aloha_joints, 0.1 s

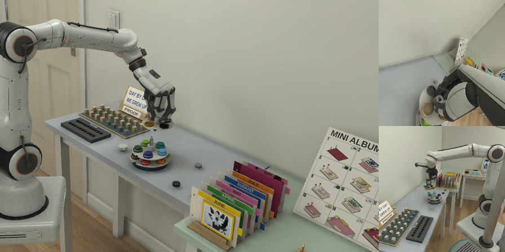R joints -39 -3 105 -61 80 60, 523 222 974, 1 0 -100, 85 -53 1, 17, tips 22 45 177, 34 82 178, 9 83 178, -14 61 80, -31 59 72. Torso joints 341. Base. Camera 333 -1245 1595, 19 90 -40, 98 -17 8
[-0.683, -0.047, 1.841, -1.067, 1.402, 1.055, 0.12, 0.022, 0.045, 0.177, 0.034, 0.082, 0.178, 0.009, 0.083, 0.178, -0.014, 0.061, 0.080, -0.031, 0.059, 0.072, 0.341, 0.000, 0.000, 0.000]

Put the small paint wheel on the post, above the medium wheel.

[-0.695, -0.016, 1.792, -1.129, 1.569, 1.112, 0.02, 0.023, 0.059, 0.173, 0.033, 0.076, 0.176, 0.009, 0.076, 0.175, -0.014, 0.061, 0.079, -0.031, 0.059, 0.072, 0.341, 0.000, 0.000, 0.000]
